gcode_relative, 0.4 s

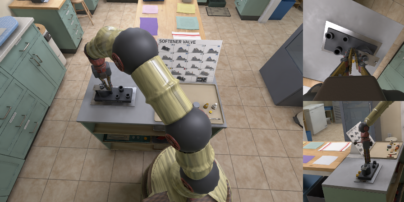R 648 250 125, -1 0 -100, -4 100 0, 8. Camera 44 173 861, 49 -17 -86, -32 -95 0

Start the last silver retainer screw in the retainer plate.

G91 G1 X1.1 Y3.5 Z-0.6 A-0.2 B-0.4 C-34.7 S6.8
